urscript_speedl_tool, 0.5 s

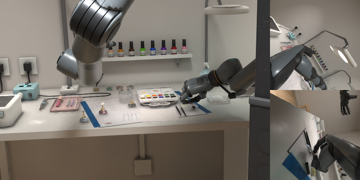R 188 467 1607, -31 74 59, -95 -18 -27, 0, tips 17 35 108, 24 53 109, 6 44 69, -13 41 61. L -123 200 1421, 74 -8 67, 67 -8 -74, 96, tips 17 13 122, 29 -106 124, 6 -107 125, -18 -107 121. Camera 497, -1 25 97, 100 4 0

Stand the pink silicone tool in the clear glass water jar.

speedl(in_tool([-0.092, 0.056, -0.038, -0.12, 0.07, 0.36]), a=5) # right
rq_move(255) # right
set_thumb([0.000, 0.000, 0.000]) # right
set_index([0.000, 0.000, 0.000]) # right
set_middle([0.000, 0.000, 0.000]) # right
set_ring([0.000, 0.000, 0.000]) # right
speedl(in_tool([0.000, 0.000, 0.000, 0.00, 0.00, 0.00]), a=5) # left
rq_move(0) # left
set_thumb([0.000, 0.000, 0.000]) # left
set_index([0.000, 0.000, 0.000]) # left
set_middle([0.000, 0.000, 0.000]) # left
set_ring([0.000, 0.000, 0.000]) # left
